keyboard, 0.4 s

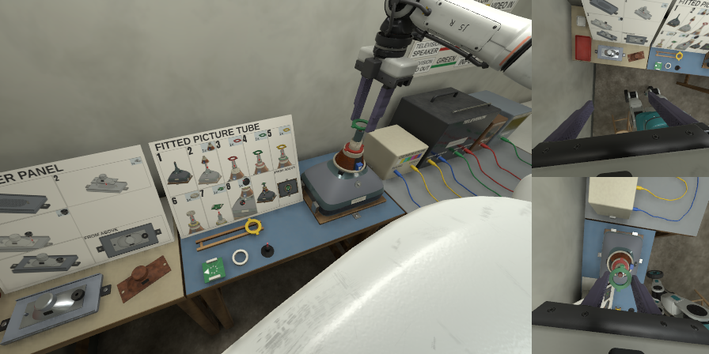R 263 316 515, 0 100 0, 36 0 -93, 51. L -368 70 17, 0 100 0, 81 0 58, 128. Base. Head -36 46. Camera 616, 0 72 69, 100 0 0

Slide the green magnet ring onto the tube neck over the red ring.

R> d3 f33 w1 x9
